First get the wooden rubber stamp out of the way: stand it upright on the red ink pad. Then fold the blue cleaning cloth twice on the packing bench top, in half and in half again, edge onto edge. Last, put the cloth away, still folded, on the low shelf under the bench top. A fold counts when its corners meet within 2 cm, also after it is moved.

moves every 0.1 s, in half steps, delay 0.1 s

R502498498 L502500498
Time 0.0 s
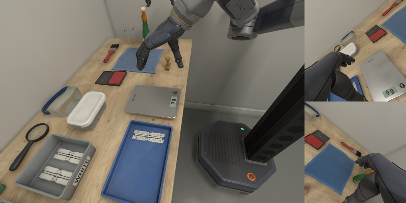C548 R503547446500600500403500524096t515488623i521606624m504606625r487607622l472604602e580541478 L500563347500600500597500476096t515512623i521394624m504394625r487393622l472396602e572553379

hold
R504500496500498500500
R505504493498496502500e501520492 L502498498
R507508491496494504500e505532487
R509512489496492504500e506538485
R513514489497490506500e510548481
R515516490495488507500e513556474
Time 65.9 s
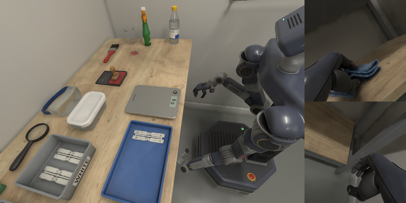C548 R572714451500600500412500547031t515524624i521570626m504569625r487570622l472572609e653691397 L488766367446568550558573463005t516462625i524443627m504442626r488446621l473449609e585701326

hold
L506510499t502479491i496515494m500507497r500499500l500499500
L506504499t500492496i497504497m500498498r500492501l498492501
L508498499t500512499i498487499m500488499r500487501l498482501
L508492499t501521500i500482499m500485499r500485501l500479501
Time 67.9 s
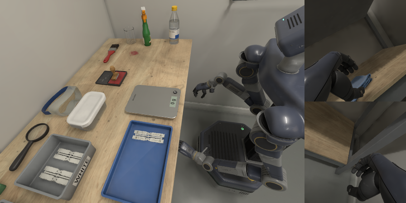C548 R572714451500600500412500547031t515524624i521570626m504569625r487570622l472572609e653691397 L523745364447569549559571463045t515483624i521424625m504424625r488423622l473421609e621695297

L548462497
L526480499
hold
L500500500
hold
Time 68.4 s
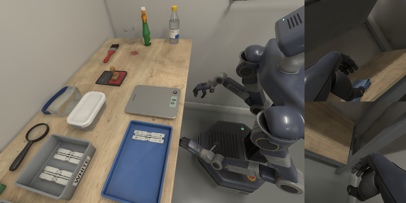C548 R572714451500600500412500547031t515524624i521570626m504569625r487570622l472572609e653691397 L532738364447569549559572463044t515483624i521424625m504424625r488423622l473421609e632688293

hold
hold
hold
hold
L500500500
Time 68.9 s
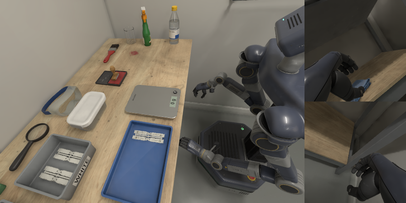C548 R572714451500600500412500547031t515524624i521570626m504569625r487570622l472572609e653691397 L532738364447569549559572463044t515483624i521424625m504424625r488423622l473421609e631688292

hold
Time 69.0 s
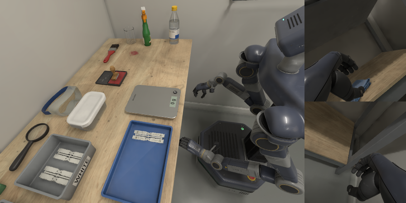C548 R572714451500600500412500547031t515524624i521570626m504569625r487570622l472572609e653691397 L532738364447569549559572463044t515483624i521424625m504424625r488423622l473421609e631688292

hold
L500500500
done
